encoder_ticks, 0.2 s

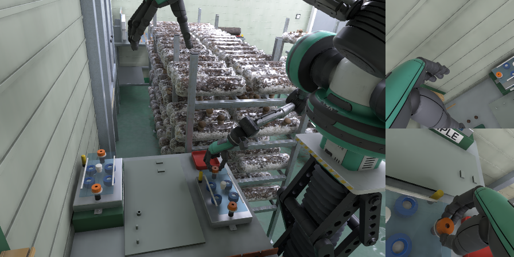R joints -35 34 -8 132 -7 -65 55, 292 -260 81, 0 2 -100, 93 -36 -1, 18, tips 12 30 125, 24 63 126, 6 63 124, -10 43 56, -22 42 51. L joints 121 5 -86 62 -97 90 -124, 533 -51 606, 0 0 -100, -100 0 0, 96, tips 15 12 123, 21 -106 124, 4 -106 125, -13 -107 122, -28 -104 102. Torso joints 449. Base. Camera 603 526 720, -22 -85 -48, -97 22 6
1645,2431,1961,3554,1970,1307,2673,18,12,30,125,24,63,126,6,63,124,-10,43,56,-22,42,51,3424,2110,1072,2748,943,3077,635,96,15,12,123,21,-106,124,4,-106,125,-13,-107,122,-28,-104,102,449,0,0,2048

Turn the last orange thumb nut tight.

1636,2470,1970,3553,2012,1346,2637,3,22,45,120,22,55,124,6,59,123,-10,43,56,-21,41,51,3424,2110,1072,2748,943,3077,634,96,15,12,123,21,-106,124,4,-106,125,-13,-107,122,-28,-104,102,449,0,0,2048
